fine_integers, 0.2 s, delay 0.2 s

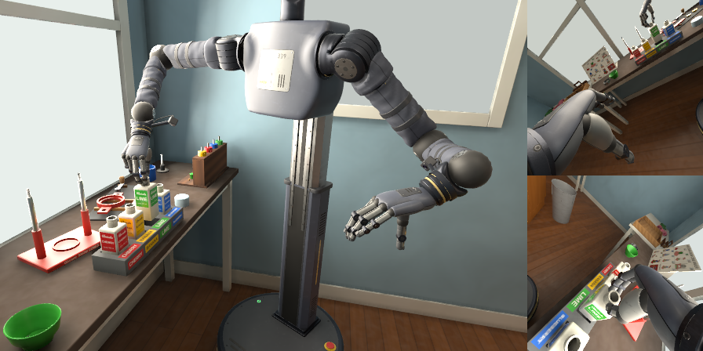R 399 -288 981, -1 4 -100, 75 67 2, 20, tips 14 30 124, 24 64 126, 6 64 125, -10 43 56, -22 42 51. L 291 431 1015, 18 -19 -97, -65 72 -26, 96, tips 15 12 123, 21 -106 124, 4 -106 125, -13 -107 122, -28 -104 102. Base. Camera 920 651 1362, -72 -61 -33, -66 75 4
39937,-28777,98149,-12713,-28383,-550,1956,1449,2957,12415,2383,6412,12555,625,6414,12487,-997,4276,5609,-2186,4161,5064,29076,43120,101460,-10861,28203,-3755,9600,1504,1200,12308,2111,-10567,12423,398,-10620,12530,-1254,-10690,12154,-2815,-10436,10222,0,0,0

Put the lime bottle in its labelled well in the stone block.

39979,-28758,97750,-12733,-28396,-554,450,1662,4421,11992,2213,5413,12258,607,5905,12367,-1048,4257,5592,-2123,4080,5107,29062,43145,101446,-10862,28204,-3760,9600,1502,1197,12309,2112,-10565,12424,398,-10618,12530,-1257,-10691,12154,-2816,-10435,10223,1,0,4
